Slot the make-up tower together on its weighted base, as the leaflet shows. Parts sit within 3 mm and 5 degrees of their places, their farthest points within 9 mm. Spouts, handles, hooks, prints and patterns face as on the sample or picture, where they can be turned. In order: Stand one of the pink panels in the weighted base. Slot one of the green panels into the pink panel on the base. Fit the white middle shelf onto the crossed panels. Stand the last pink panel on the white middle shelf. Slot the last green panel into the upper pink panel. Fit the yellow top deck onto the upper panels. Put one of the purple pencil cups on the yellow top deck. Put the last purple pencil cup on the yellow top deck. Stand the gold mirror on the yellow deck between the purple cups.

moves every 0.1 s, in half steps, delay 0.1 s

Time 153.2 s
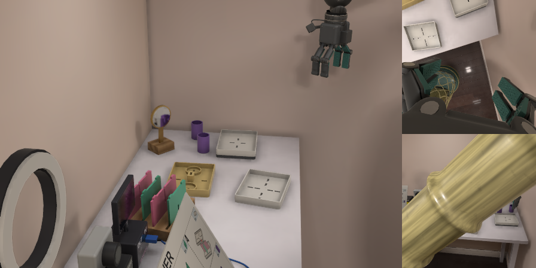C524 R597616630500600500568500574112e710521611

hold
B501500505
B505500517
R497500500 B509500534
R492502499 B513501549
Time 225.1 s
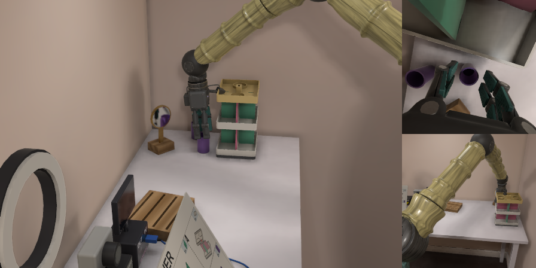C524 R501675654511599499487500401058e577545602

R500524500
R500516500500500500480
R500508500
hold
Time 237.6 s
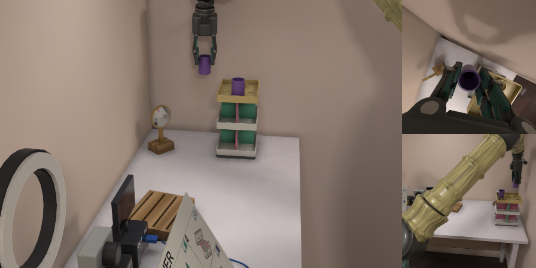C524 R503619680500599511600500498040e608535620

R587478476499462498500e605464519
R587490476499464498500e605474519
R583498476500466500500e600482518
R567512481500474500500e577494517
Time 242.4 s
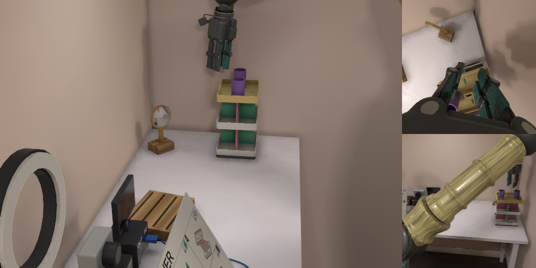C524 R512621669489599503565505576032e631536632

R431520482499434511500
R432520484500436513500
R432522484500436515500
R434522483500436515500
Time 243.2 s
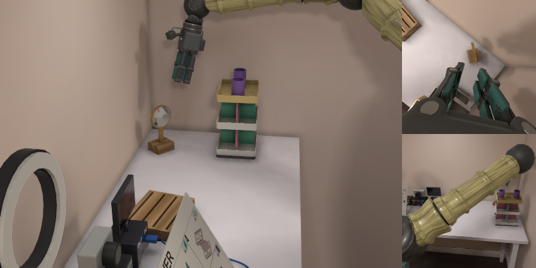C524 R482630662477596485471508595032e610558636

R434534485505448515500
R445536486504462511500
R460536487502478508500
R477530493501492504500
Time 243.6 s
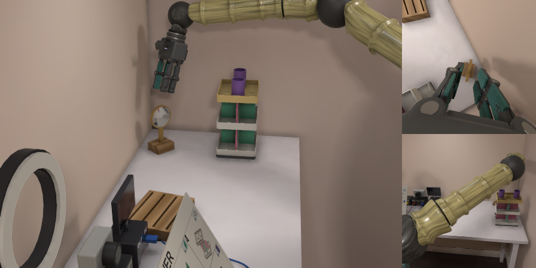C524 R469638659475594478437502578032e597570634

R491522499501498502500
R497514499
R501510497
R501506497
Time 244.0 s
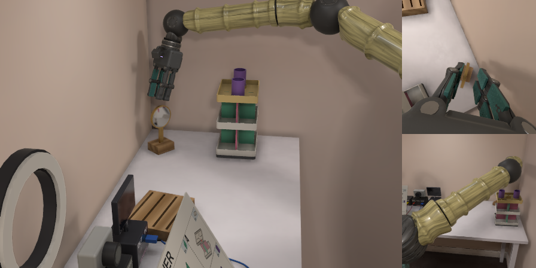C524 R465643659475594477434500575032e593574633

hold
hold
hold
R500510500
R502522499
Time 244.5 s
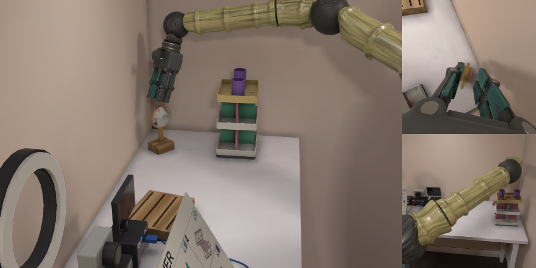C524 R465644659474594477434500575032e594574633

R502536499500502500500
R500542500
R500542500
R499538498
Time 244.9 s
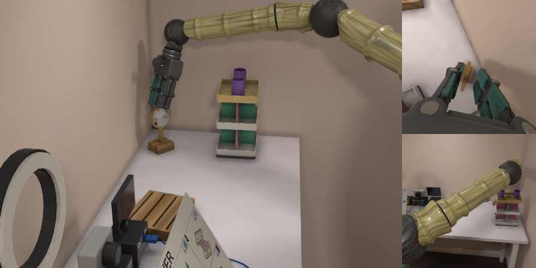C524 R466652659474594478435500576032e593577634

R499530498
R501520497500500500468
R502510499
hold
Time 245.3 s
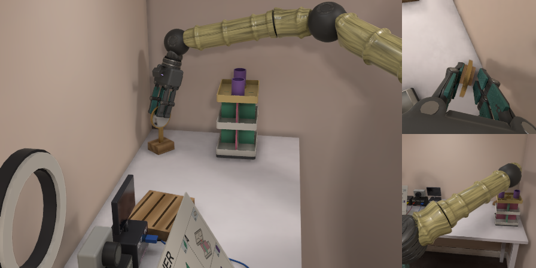C524 R466659659474594477435500576030e593579634

R499500498
hold
hold
hold
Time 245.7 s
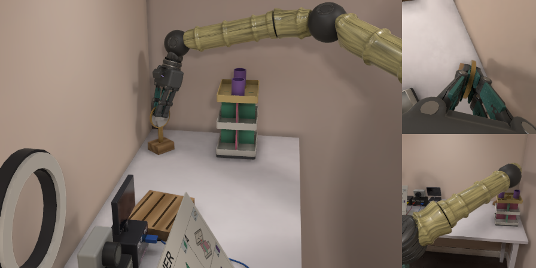C524 R466659659474594478435500576007e593580634

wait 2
R500486500
R500470500e504494501
R501454497
R508446498500502500500
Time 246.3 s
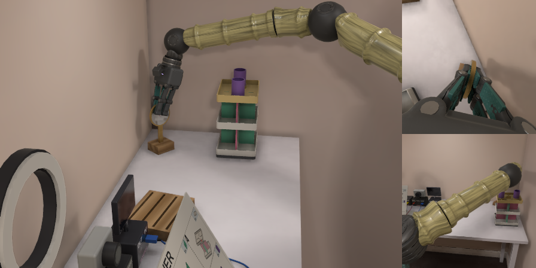C524 R466656659474594478435500576007e593579634

R520432498500512500500
R535426499500526500500
R546422500500544500500
R550426499499558498500e577426511
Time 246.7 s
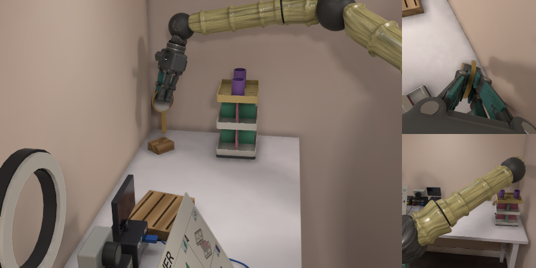C524 R470643659472594481443500582007e600569636

R549434497499564498500
R548440499499566498500
R546440500499566498500
R548440499499568498500
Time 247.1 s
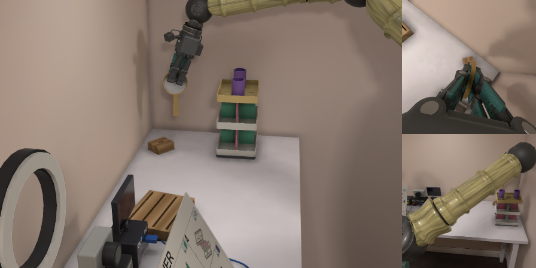C524 R480629659466594495486500599007e616552636

R548440499499568498500e537420463
R548440499499568498500e530422457
R551442501499568498500e522422449
R550442499499568498500e515422443
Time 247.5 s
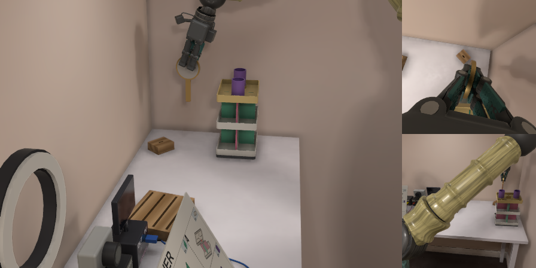C524 R491616660468594512536500593007e625535629

R550442499501568497500e510426438
R552442498501568497500e505430436
R552446498499568498500e500436435
R552446500499568498500e496442434
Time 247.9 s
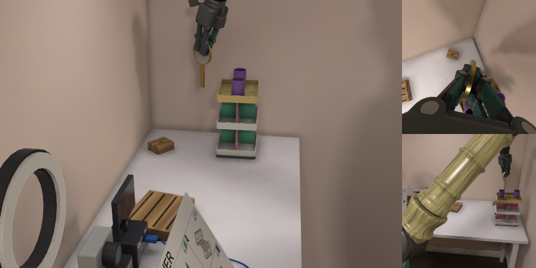C524 R502604660478594526577500563007e629518616

R554446499501568497500e494448435
R560450496501568497500e495454439
R568460495499562498500
R573474498499554498500
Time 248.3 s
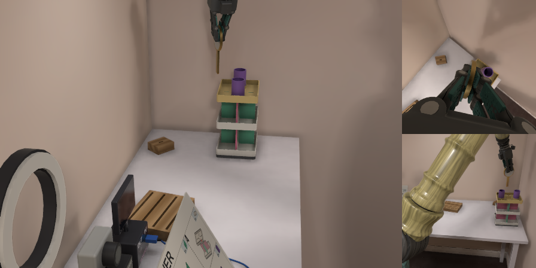C524 R515592660494594534599500517007e629507603

R556506499499538498500
R528536497499520498500e496498493
R508542498e490506503
R502530499499502498500e491506505
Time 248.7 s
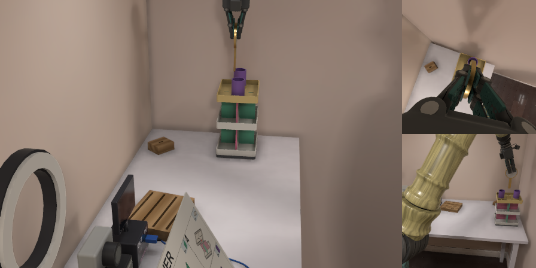C524 R527593660504594534599500488007e631502597

R501514497
R501508496
R499504498
hold
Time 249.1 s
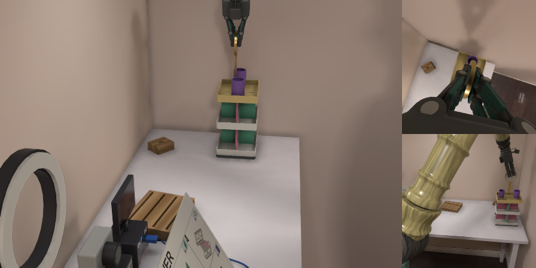C524 R527598660505594534599499487007e630503597

hold
R499498498
hold
R503502497
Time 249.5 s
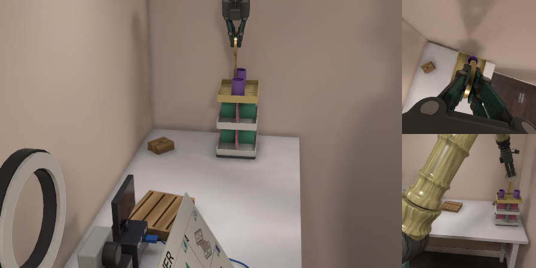C524 R527598660505594533599499487007e630503597

R508506498
R508506498
R508506498500498500500
R508506498
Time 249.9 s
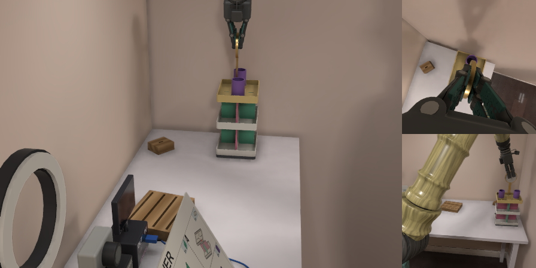C524 R528599660505594534599499487007e631503597

R508506499
R508508499
R506510498
R501510497
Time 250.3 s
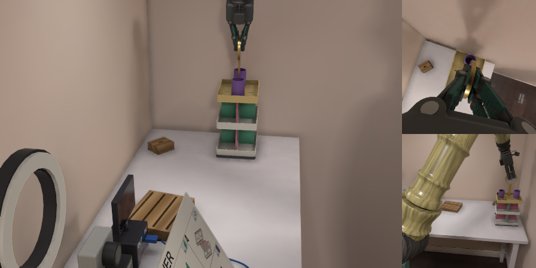C524 R530601660505594534599499488007e632503598

R499508498
R500508500
R500510500
R499510498
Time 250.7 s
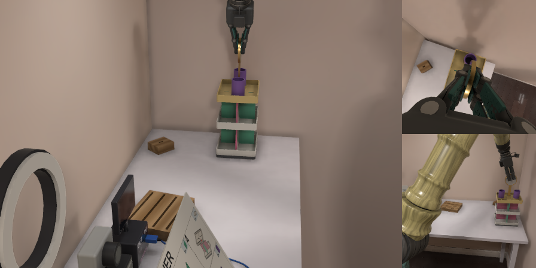C524 R530604660505594534599499488007e631503598

R499510498e500504506
R499510498e501504508
R502512499
R500512500
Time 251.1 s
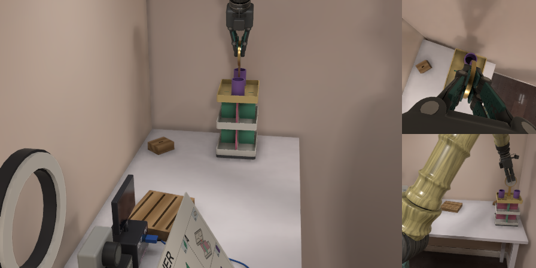C524 R530606660505594534599499488007e631503599

R499512498
R499512498
R500514500
R500514500
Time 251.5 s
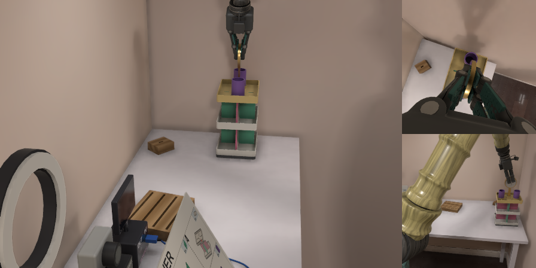C524 R530608660505594534599499488007e630504599

R500512500
R500500500
hold
hold
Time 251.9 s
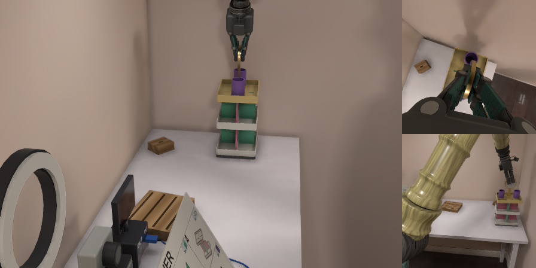C524 R530609660505594534599499488007e629504599

R499500498
hold
hold
R499500498500500500523
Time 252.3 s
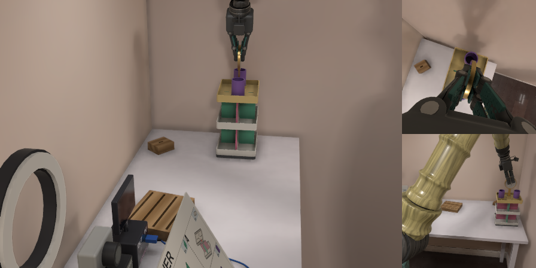C524 R530609660505594534599499488007e629504599

hold
hold
hold
hold
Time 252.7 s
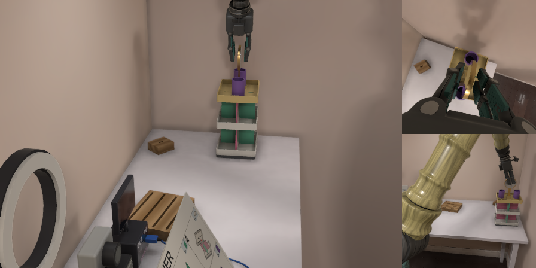C524 R530609660505594534599499488030e629504599

R500494500
R500486500
R501474497
R501462497500500500540
R499452498500500500540
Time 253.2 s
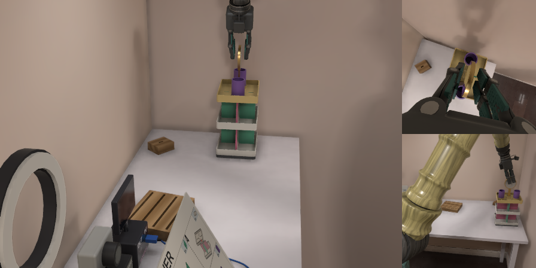C524 R530607660505594534599499488030e630503598

R499444498500500500540e517492495
R504444492500500500540e523488493
R514448485500500500540e525484486
R521456468500500500540e533478477
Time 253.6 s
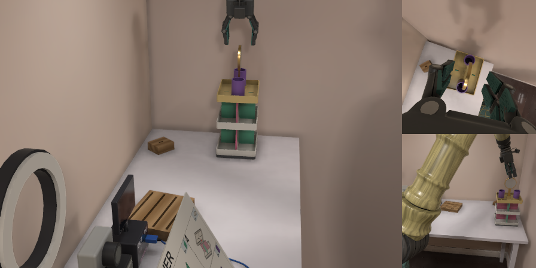C524 R531595659505594533599499488070e634501596

R530464450500500500540e539474471
R536474442502500499540e544472467
R540484441500500500537
R537492446
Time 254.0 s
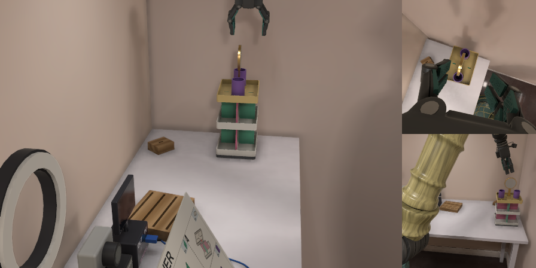C524 R537587650504594534599500488095e642496590

R530494457
R521496468
R512498479
R505500490
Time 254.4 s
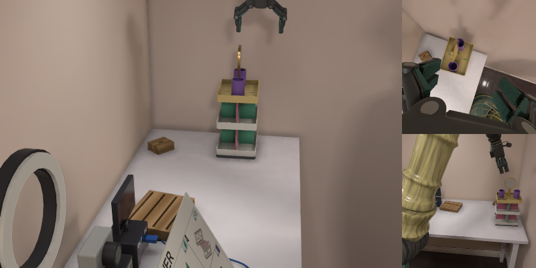C524 R544586640504594534599500488112e650491584

hold
hold
hold
hold
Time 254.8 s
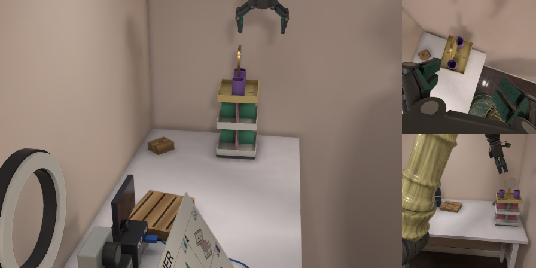C524 R544586639504594534599499488112e650491584

hold
hold
hold
hold
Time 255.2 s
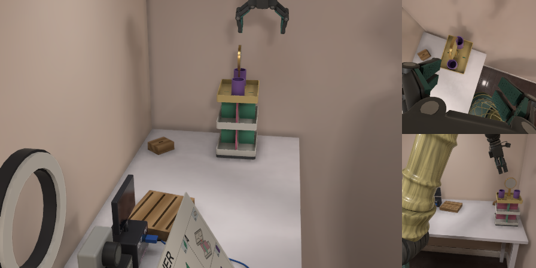C524 R544586639505594534599499488112e650491584

hold
hold
hold
hold
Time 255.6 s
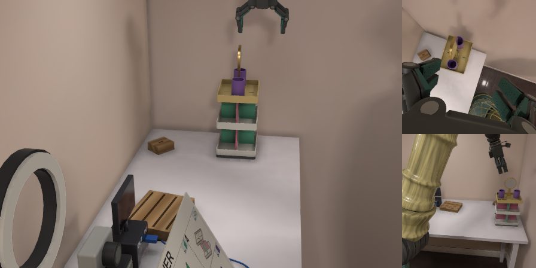C524 R544586639505594534599499488112e650491584

done
